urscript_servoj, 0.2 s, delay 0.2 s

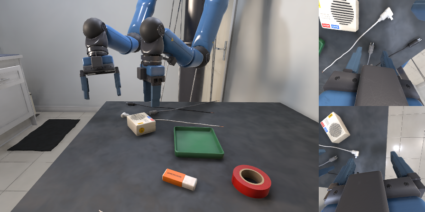R joints -21 37 68 14 -85 -25, 661 63 79, 23 35 -91, 73 -68 -8, 94. L joints -3 21 93 0 -113 -23, 556 188 52, 3 0 -100, -45 -89 -1, 51. Torso joints 676. Camera 999 553 252, -75 -56 -36, -60 80 1
servoj([-0.3606, 0.6503, 1.1844, 0.2530, -1.4753, -0.4281]) # right
rq_move(0) # right
servoj([-0.0582, 0.3750, 1.6290, 0.0012, -1.9777, -0.4041]) # left
rq_move(116) # left
set_torso([0.676])

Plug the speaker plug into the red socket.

servoj([-0.3602, 0.6505, 1.1836, 0.2531, -1.4751, -0.4277]) # right
servoj([-0.0414, 0.3692, 1.6093, 0.0006, -1.9668, -0.4256]) # left
rq_move(222) # left
